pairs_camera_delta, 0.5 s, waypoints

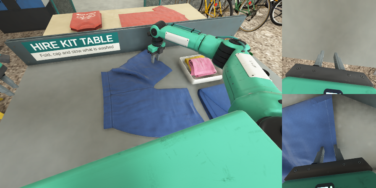R 98 -237 817, 1 57 82, 78 -52 36, 33. L -579 -20 526, 1 58 82, 19 80 -57, 34. Base. Camera 545, 0 -58 -82

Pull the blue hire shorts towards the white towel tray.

R: position x=+0 y=+2 z=+2 rotation rx=-0.3 ry=+0.0 rz=-0.1 grip=-7 | L: position x=+0 y=+0 z=+1 | base forward=+0 left=+0 turn_left=+0.0
